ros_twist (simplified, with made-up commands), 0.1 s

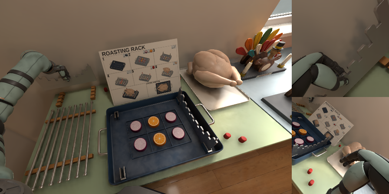R 440 -367 253, -5 19 -98, 77 64 9, 80, tips 12 -7 104, 17 85 105, 3 85 106. L 558 621 127, 0 0 -100, -87 -49 0, 0, tips 13 -33 104, 18 -45 106, 1 -45 104. Base. Head 16 37. Camera 185 24 531, 63 22 -75, 27 -96 -6

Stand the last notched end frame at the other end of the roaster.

right_twist: {linear: {x: 0.004, y: 0.001, z: -0.002}, angular: {x: 0.00, y: 0.00, z: 0.00}}
right_gripper: {position: 0.080}
right_thumb: {thumb_x: 0.000, thumb_y: 0.000, thumb_z: 0.000}
right_index: {index_x: 0.000, index_y: 0.000, index_z: 0.000}
right_middle: {middle_x: 0.000, middle_y: 0.000, middle_z: 0.000}
left_twist: {linear: {x: 0.002, y: 0.003, z: 0.013}, angular: {x: 0.00, y: 0.00, z: 0.00}}
left_gripper: {position: 0.000}
left_thumb: {thumb_x: 0.000, thumb_y: 0.000, thumb_z: 0.000}
left_index: {index_x: 0.000, index_y: 0.000, index_z: 0.000}
left_middle: {middle_x: 0.000, middle_y: 0.000, middle_z: 0.000}
cmd_vel: {linear: {x: 0.000, y: 0.000}, angular: {z: 0.00}}
head: {pan: 0.00, tilt: 0.00}
